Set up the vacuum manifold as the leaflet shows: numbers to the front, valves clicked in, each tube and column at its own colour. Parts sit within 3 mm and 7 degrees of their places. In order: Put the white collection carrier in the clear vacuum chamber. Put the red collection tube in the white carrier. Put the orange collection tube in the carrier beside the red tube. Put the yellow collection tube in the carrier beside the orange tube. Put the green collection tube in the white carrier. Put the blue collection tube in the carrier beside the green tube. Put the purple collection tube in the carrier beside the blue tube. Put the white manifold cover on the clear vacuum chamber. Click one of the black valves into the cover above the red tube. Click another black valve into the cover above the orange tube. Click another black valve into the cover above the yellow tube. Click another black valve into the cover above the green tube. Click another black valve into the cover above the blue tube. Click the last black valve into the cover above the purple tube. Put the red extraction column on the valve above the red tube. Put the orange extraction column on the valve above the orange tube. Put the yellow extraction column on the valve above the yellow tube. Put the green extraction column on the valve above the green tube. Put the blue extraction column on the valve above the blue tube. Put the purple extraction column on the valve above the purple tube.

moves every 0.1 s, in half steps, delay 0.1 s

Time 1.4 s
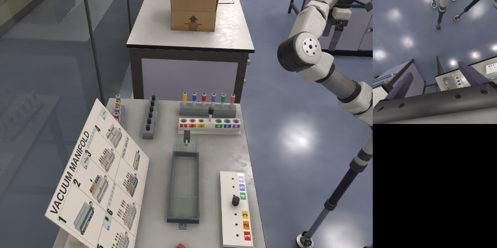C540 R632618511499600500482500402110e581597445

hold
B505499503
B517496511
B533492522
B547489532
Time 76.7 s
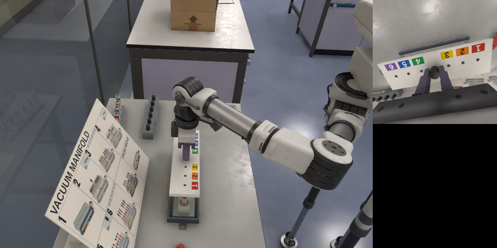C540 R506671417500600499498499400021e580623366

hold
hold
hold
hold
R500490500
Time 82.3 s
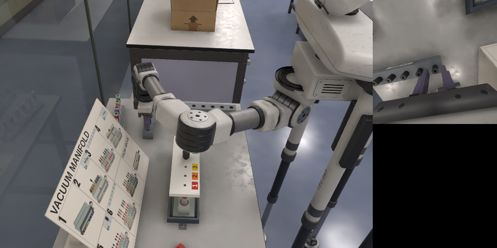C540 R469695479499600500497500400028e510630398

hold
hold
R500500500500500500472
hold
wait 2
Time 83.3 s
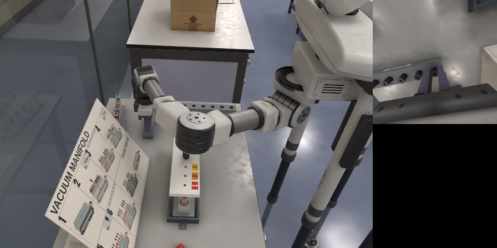C540 R469697479499600500497500400015e510631398

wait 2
R500484500
R500464500
R498434499
R500412496
R504398484
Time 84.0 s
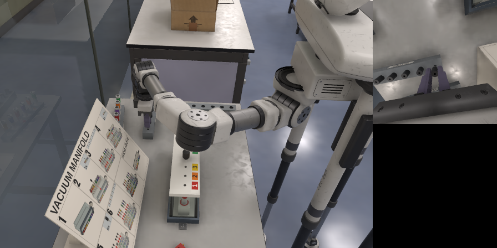C540 R469691479499600500497500400015e511628398

R511400470
R522416444
R532436422
R538460405
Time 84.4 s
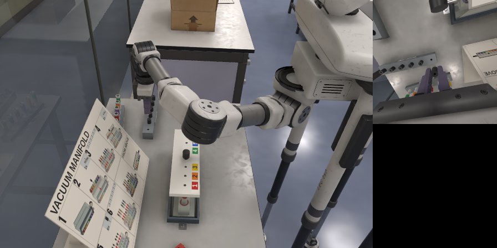C540 R472671473499600500497500400015e516619394

R541474400
R542486398
R543490396
R543492396
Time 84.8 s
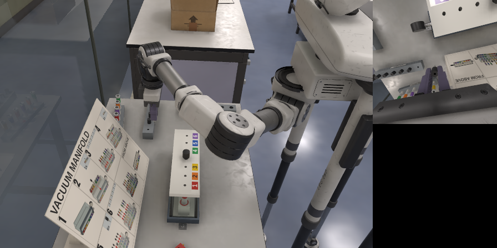C540 R479665454499600500497500400014e531618379

R541492395e594506441
R540492397
R541492395
R543490396500500500500
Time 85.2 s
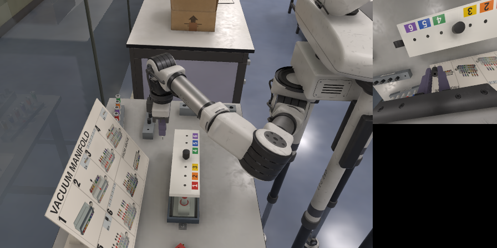C540 R488664433499600500497500400014e549620367

R543492396e599512466
R543492396e607488477
R543494396e602484486
R541494400
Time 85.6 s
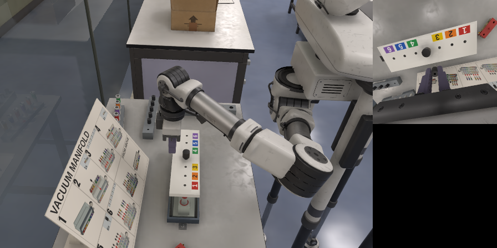C540 R496662412499600500497500400014e569622360

R537500407
R527508431
R516514456
R507512483
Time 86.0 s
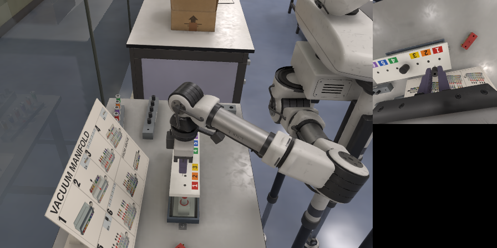C540 R503661395499600500497500400014e585624357

R501508494
R500502500
hold
hold
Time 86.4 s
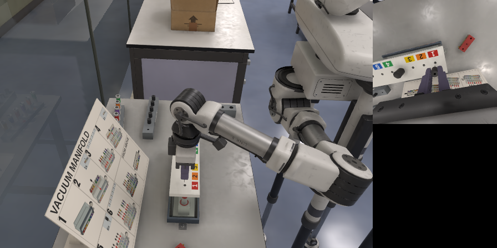C540 R504663391499600500497500400014e587625357

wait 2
R503512499
R503524499500498500500
R503532499
R500530500
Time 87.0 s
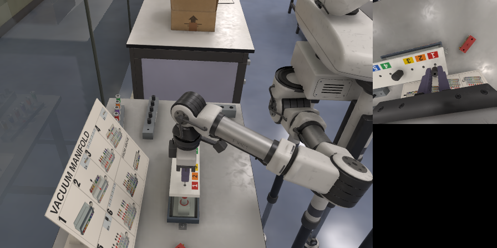C540 R505666391500600500498500400014e587626357

R500526500
R500522500
hold
hold
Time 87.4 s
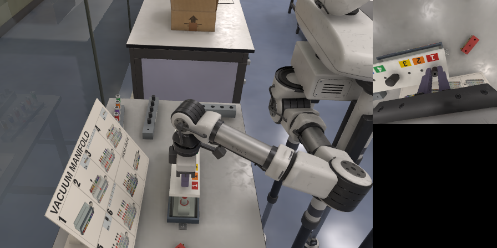C540 R505671391500600500498500400014e588629356

R500500500
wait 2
R500514500
R500524500
R500526500
R500524500
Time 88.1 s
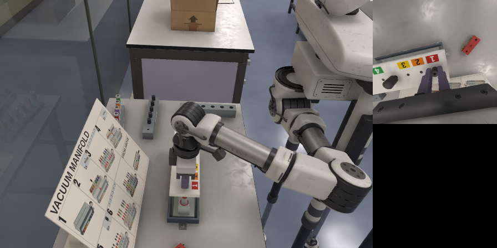C540 R505673391499600500498500400014e588630356

R500514500
R500504500
R500500500
R500496500
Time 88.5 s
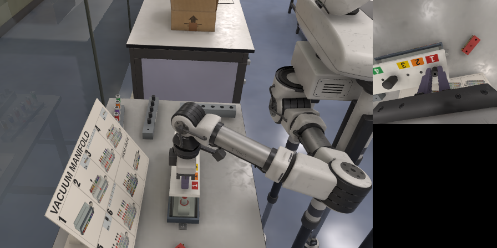C540 R505673391499600500498500400014e588630356

hold
hold
hold
R500500500
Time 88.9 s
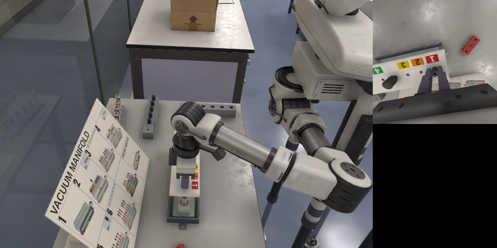C540 R505673391499600500498499400014e588630356

R500502500500500500510
R500502500500500500507
hold
hold
hold
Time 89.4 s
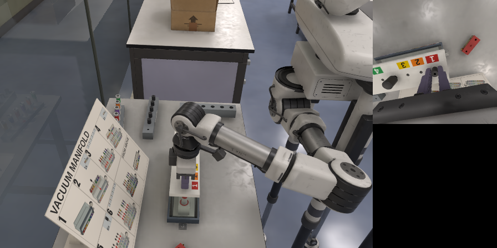C540 R505673391499600499498499400016e588630356

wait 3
R500484500
R499464502500500500507
R496432507
R494416520e484450510
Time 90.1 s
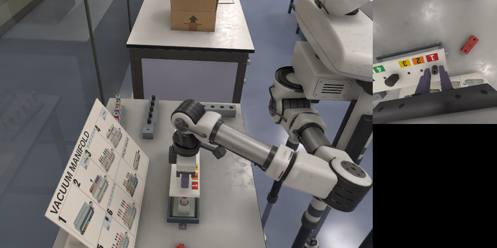C540 R505670391499600500498499400021e588628357

R482428552e461444514
R471462582
R461498601
R461520606
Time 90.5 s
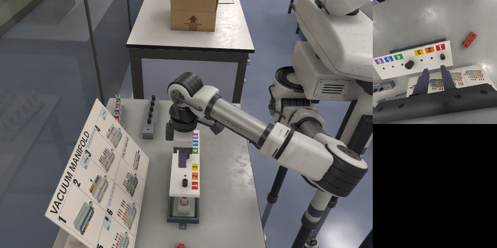C540 R502657400499600499498499400028e580619359

R463532607
R463536607
R461538606e407490531
R462540604e406490537
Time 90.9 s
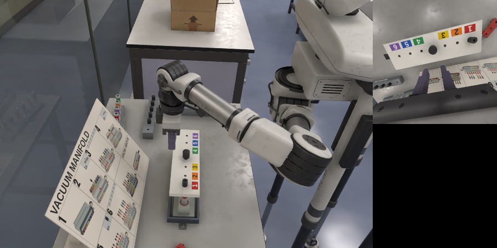C540 R494662421499600499498499400028e562616363

R462538604e405494543
R462538604e404500549
R462538604e406504555
R463538605e410504559
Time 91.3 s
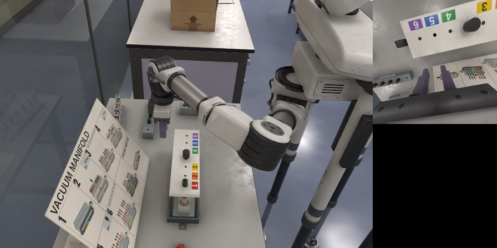C540 R486670442499600499498499400028e543615372

R463538605
R463540605
R462540604
R463540602
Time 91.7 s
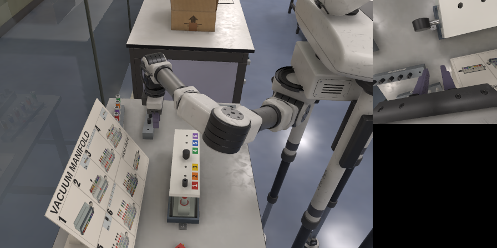C540 R480676461499600499498499400028e525616385

R463540600
R464542594
R473538569
R484532539
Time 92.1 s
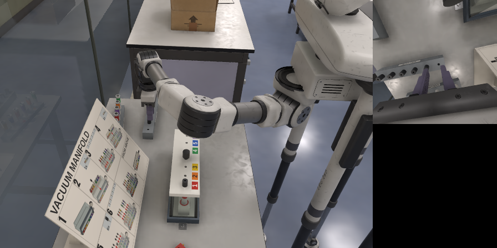C540 R472685484499600500498500400028e510620402

R494518515
hold
R500500500500502500500
hold
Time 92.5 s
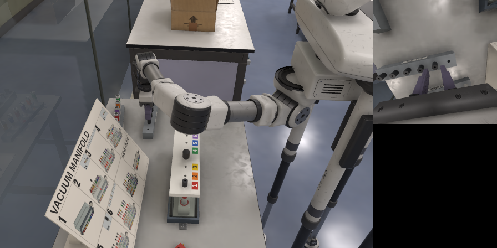C540 R469690489499600500498500400028e507623406

hold
hold
R500514500
R500530500
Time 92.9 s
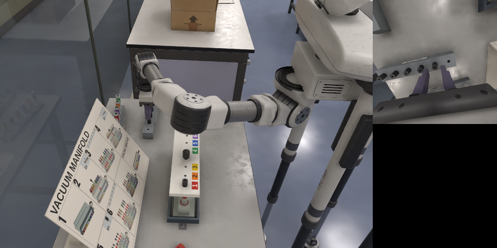C540 R470690489499600500497500400028e507623406

R500540500
R500536500
R500522500
hold
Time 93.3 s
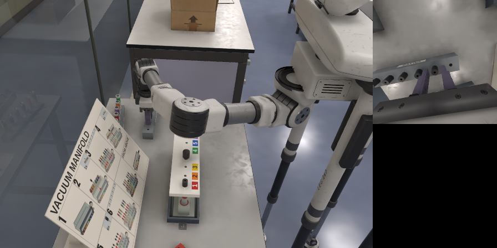C540 R469697489499600500497500400028e506626407

hold
R500500500500500500472
hold
hold
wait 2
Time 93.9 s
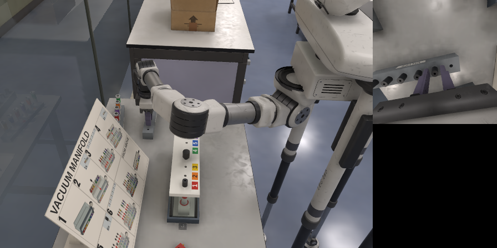C540 R469697489499600500497500400019e506627406

hold
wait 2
R500484500
R500464500
R500432500
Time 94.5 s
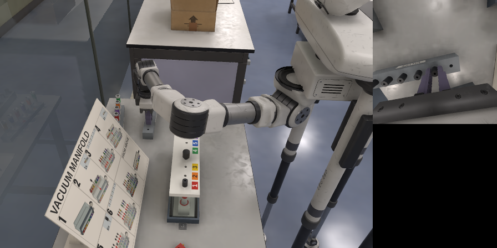C540 R469697489499600500497500400015e506626406

R501410498
R506396485
R512400468
R522418440
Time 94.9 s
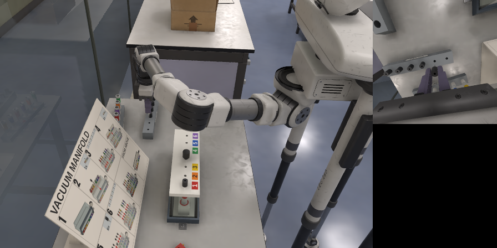C540 R470680488499600500497500400015e509618406

R531438419
R537460402
R542474398
R544486394
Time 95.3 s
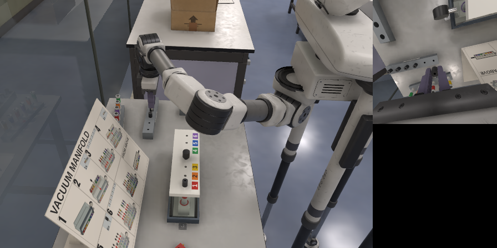C540 R476667474498600500497500400015e519612393

R544490394e584500422
R542492393e588502426
R541492395
R541494395
